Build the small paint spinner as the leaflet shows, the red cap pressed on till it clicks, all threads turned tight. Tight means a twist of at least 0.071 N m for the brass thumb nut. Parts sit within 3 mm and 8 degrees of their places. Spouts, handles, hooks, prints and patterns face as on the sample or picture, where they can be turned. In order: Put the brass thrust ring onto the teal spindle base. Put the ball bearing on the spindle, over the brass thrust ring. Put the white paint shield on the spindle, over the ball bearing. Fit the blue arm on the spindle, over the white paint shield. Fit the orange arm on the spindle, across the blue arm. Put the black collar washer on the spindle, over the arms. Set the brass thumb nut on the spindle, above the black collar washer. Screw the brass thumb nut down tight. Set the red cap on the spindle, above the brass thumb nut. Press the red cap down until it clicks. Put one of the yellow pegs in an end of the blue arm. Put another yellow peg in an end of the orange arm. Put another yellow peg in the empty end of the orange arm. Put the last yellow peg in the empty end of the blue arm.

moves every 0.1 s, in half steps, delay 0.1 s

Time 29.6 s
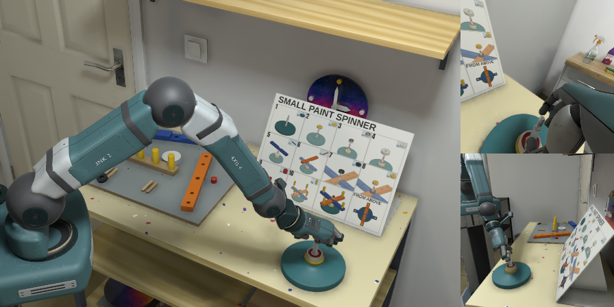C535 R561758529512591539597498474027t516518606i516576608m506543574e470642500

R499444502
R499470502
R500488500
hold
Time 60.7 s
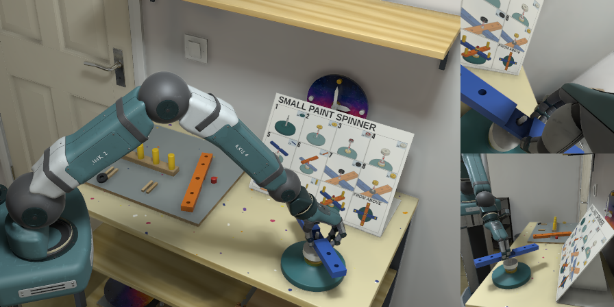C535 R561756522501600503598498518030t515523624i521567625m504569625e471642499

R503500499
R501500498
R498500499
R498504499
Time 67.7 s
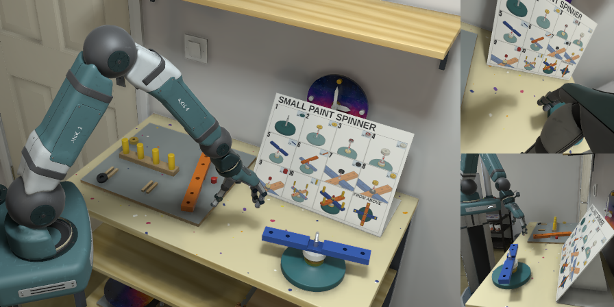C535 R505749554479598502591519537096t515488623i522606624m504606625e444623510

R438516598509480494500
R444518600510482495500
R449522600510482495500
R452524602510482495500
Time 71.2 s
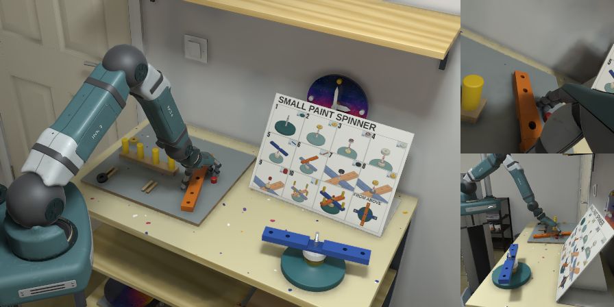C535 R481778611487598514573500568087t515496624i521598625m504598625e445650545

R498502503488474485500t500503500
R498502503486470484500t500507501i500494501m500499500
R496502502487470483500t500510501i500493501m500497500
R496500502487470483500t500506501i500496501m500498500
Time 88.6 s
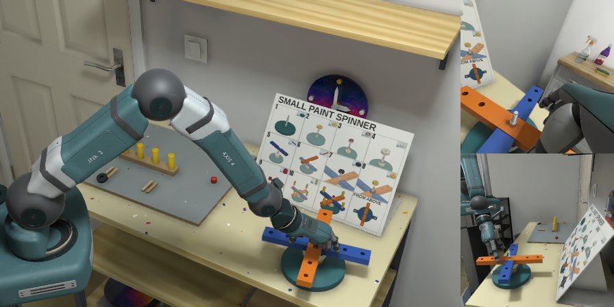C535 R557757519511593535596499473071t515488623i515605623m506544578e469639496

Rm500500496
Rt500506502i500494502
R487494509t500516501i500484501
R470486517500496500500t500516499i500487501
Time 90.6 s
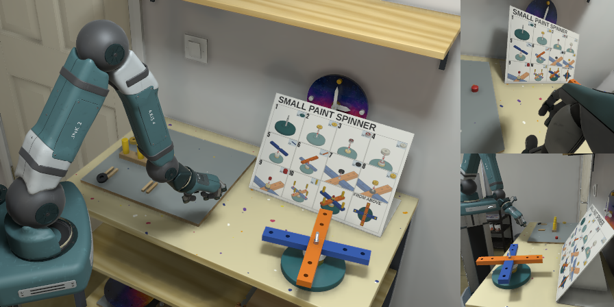C535 R482755562491594532595499531024t516520606i517574608m506544574e440623515

R402510561499470502500
R402512561500470500500
R402512561500470500500
R402512561499470502500
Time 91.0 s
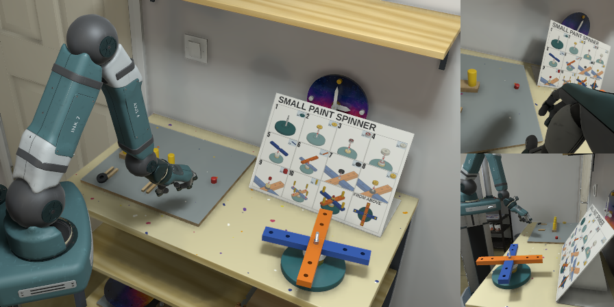C535 R462757574484594529587499550024t516520606i517574608m506544574e434624523

R399514562499468502500
R399516562500468500500
R402516561500470500500
R402518561500470500500
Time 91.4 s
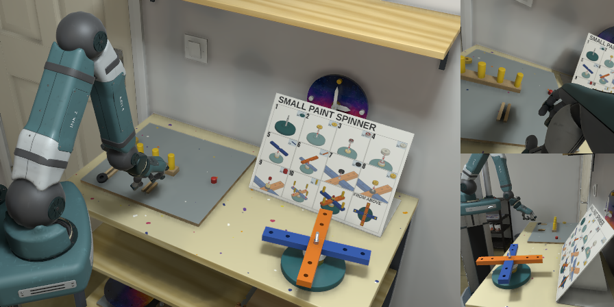C535 R443760585478595524573500568024t516520606i517574608m506544574e426626531

R400520560500470500500
R402524558500472500500
R402526558500472500500
R404532558500474500500
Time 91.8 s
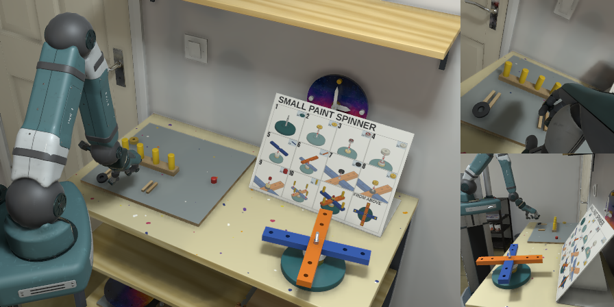C535 R423765597475595518557500582024t516520606i517574608m506544574e418631540

R408540556500476500500
R413546552500478500500
R433548538500484500500
R459546524500490500500
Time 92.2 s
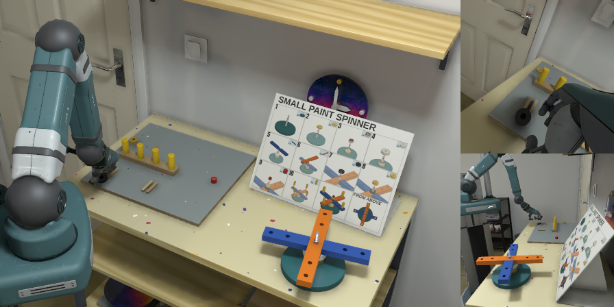C535 R406774607472595513544500590024t516520606i517574608m506544574e410640550

R481532512
hold
hold
hold
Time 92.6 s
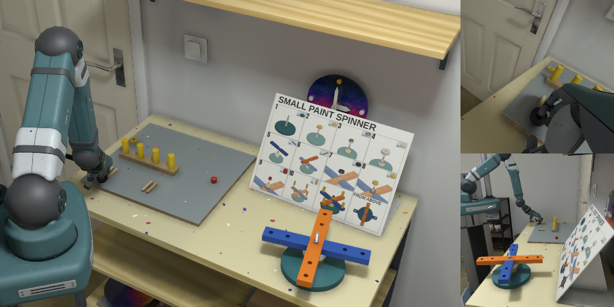C535 R404778608472595513542500591024t516520606i517574608m506544574e409644553

R500504500
R500512500
R500514500
R498514499
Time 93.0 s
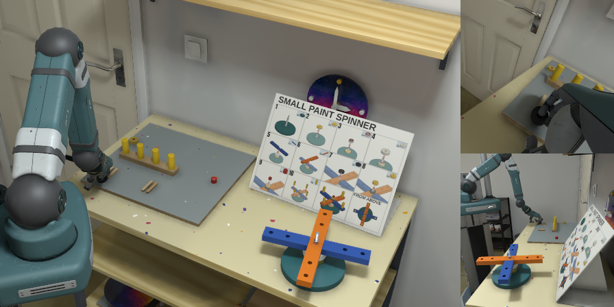C535 R404780608472595513542500591024t516520606i517574608m506544574e409645554

R491508504500498500500
R481508507499496502500
R472506511497494501500
R472504511497494501500
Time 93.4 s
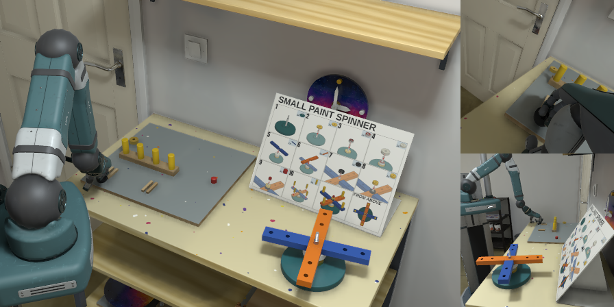C535 R401781609472595513540500592023t516520606i517573606m506544574e407646554

R480494509i499501502
R489484502
R496484500
hold
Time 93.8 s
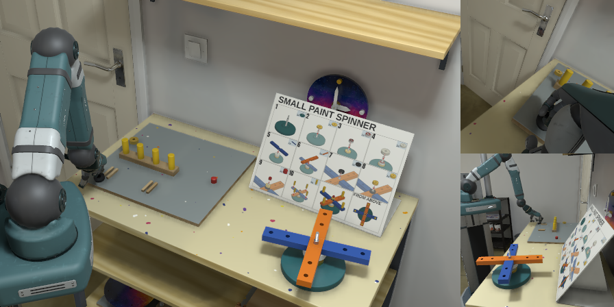C535 R399778610471595512539500592024t516520606i516574608m506544574e406644553

Ri500500499
hold
R499498502
R504488509502502501500
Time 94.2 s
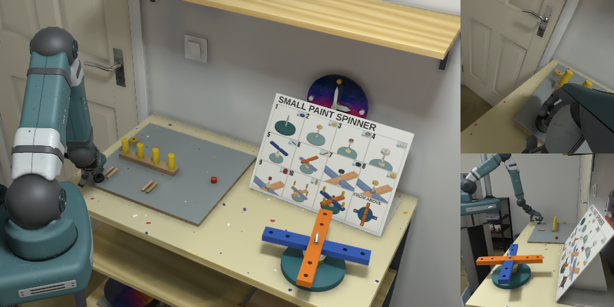C535 R399778610471595512539501592024t516520606i516574607m506544574e406644553

R509478520502506504500
R512486529502508504500
R511498531502508504500
R507504519
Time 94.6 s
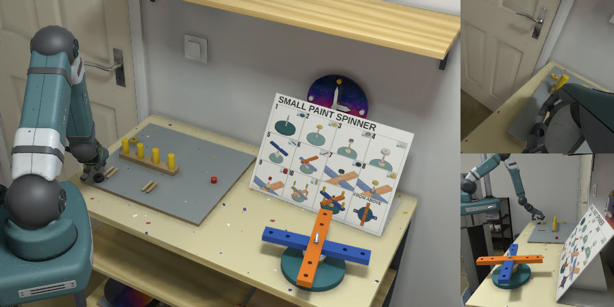C535 R401776616469594514543500590024t516520606i516574607m506544574e407644553

R505502508
R502500501
hold
R499500502
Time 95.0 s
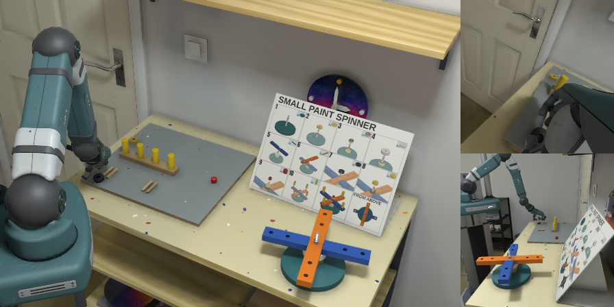C535 R401776617469594515544500590024t516520606i516574607m506544574e407644553

R490494508500498500500
R483490515500496500500
R477496521500496500500
R478506519500496500500
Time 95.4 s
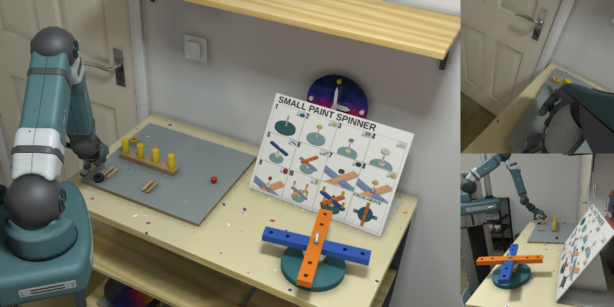C535 R398775620469594514542500591024t516520606i516574607m506544574e406644553

R487508513
R495504504
hold
R498498499500500500500
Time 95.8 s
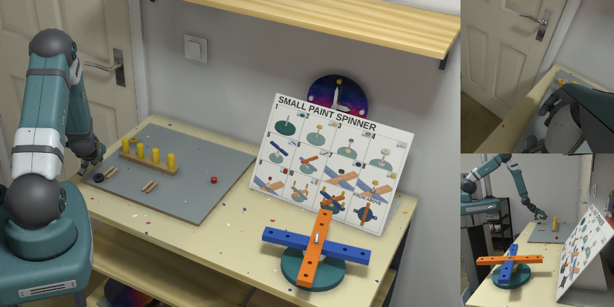C535 R396776621468594514541500591024t516520606i516574607m506544574e405646554

hold
R493488500500498500500
R480478502500496500500
R456476503500490500500
R431482504500486500500
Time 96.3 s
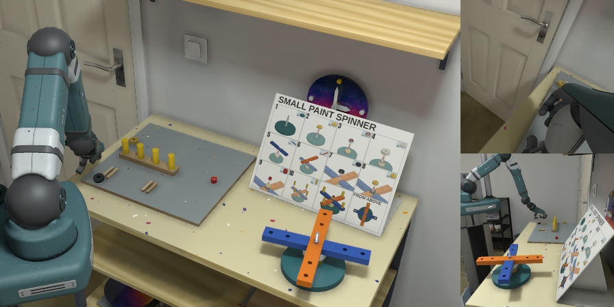C535 R393773621468594513539500592024t516520606i516574607m506544574e402643552

R417496507500484500500
R420510506500484500500
R441520503500488500500
R466524502
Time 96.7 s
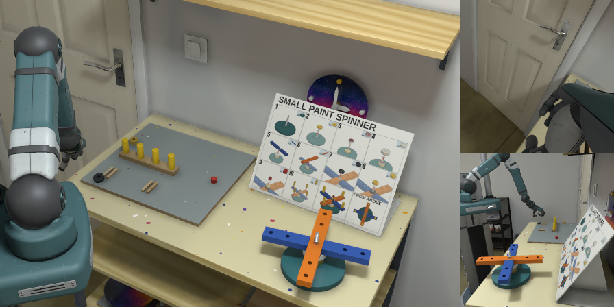C535 R378773623467594509528500596024t516520606i516574607m506544574e395645553

R484518499500498500500
hold
hold
hold
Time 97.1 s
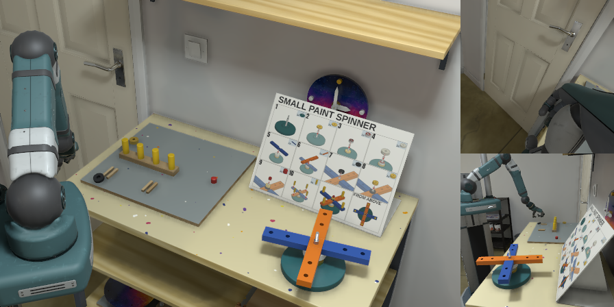C535 R375776623467594509526500597024t516520606i516574607m506544574e394647554

R507486497503500499500
R518474495504500498500
R541468488508502495500
R565472480511504493500
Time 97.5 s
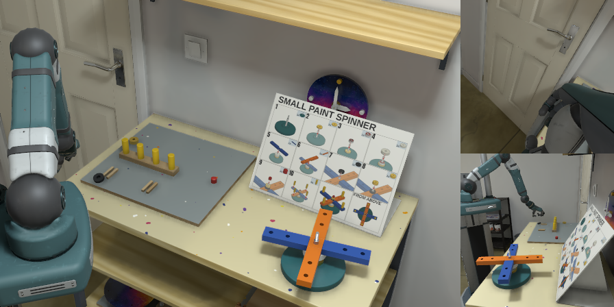C535 R379772622469594511527497596024t516520606i516574607m506544574e396643552

R582484476514506492500
R585498473515506491500
R584512475515506488500
R579524476512506489500
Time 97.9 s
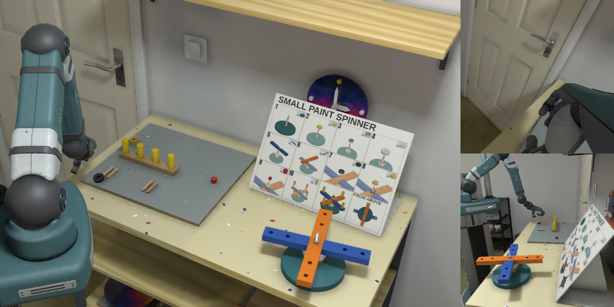C535 R396771617476594523530485594024t516520606i516574607m506544574e404642551

R556530483509506494500
R530530490505504496500
R514520497
hold
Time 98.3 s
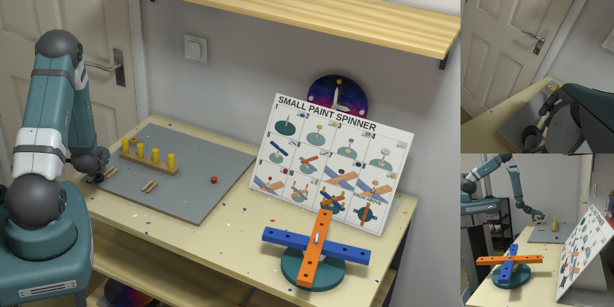C535 R404776615480594527532480593024t516520606i516574607m506544574e408647555

hold
hold
R500510500
R500520500
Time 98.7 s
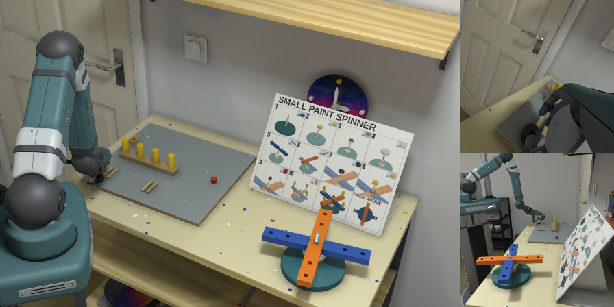C535 R404777615480594527532480593024t516520606i516574607m506544574e408648556

R501526498
R501524498
R500514500
hold
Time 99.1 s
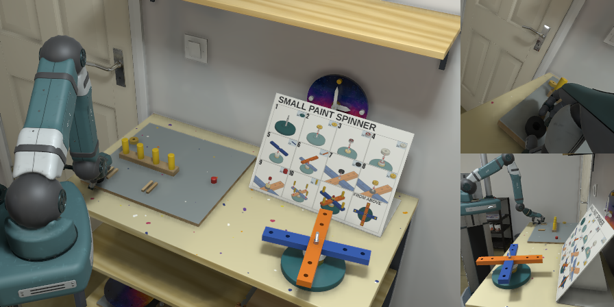C535 R404782615480594527532480593024t516520606i516574607m506544574e408652558

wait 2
Rt501504500i501495500
hold
Ri500495500
Rt500503500i500495500
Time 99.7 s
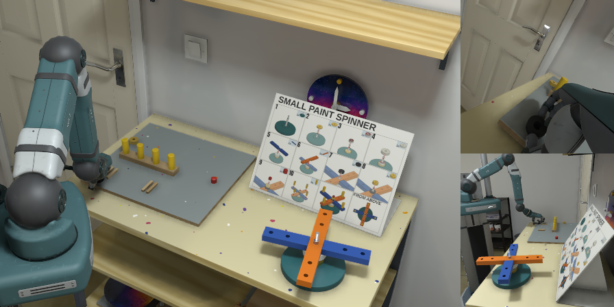C535 R404782615480594527532480593019t517523606i517570607m506544574e408652558

Ri500495500
Rt500502500i501495500
R500500500t500497500i501495500
Ri501495500
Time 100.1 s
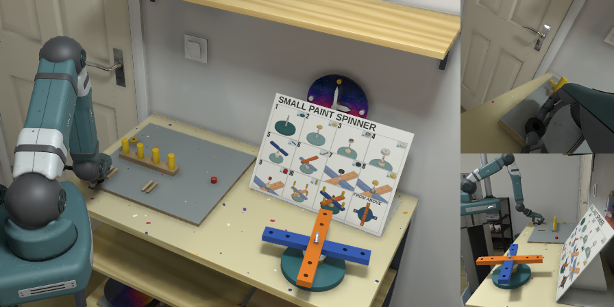C535 R404782615480594527532480593014t517525607i518564608m506544574e408652558

Ri500495500
Ri500495500
Ri500495500
Ri501495500
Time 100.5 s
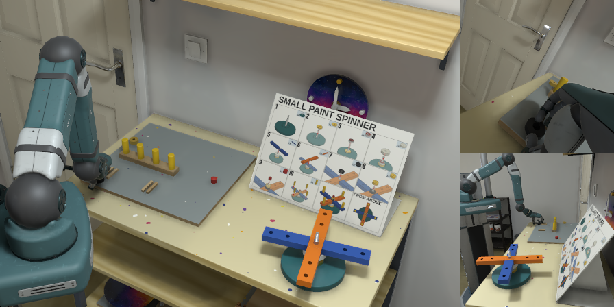C535 R404782615480594527532480593014t517522606i518558608m506543574e408652558

Ri501495500
Ri501495500
Rt500502499i500499499
Rt500505499i500498498m500500498
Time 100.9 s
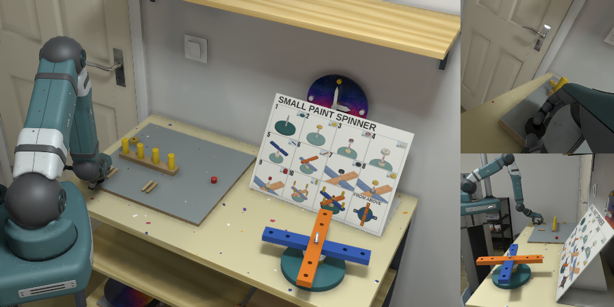C535 R404782615480594527532480593011t517522606i519553608m506543574e408652558

Rt500505500i500498500m500500501
Rt500504501m500500501
R500500500t500501500i500501500m500500501
Rt500502499i500499499m500500498
